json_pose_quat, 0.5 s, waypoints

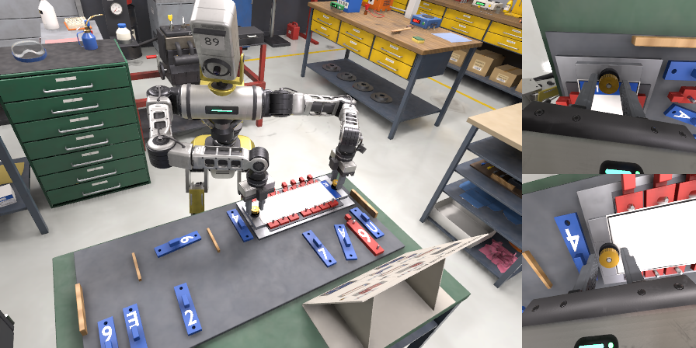R 385 113 68, 0 0 -100, -43 90 0, 37. L 249 437 67, 0 0 -100, 98 20 0, 37. Base. Camera 1161 13 860, -77 11 -63, 8 99 7
{"right": {"position": [0.385, 0.113, 0.068], "rotation": [0.001, -0.218, 0.976, 0.002], "gripper": 0.037}, "left": {"position": [0.249, 0.437, 0.067], "rotation": [0.000, -0.633, -0.774, 0.002], "gripper": 0.037}, "base": [0.000, 0.000, 0.000]}

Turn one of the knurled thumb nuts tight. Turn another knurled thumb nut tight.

{"right": {"position": [0.386, 0.113, 0.068], "rotation": [0.001, -0.046, 0.999, 0.002], "gripper": 0.000}, "left": {"rotation": [0.001, -0.754, -0.656, 0.001], "gripper": 0.000}}
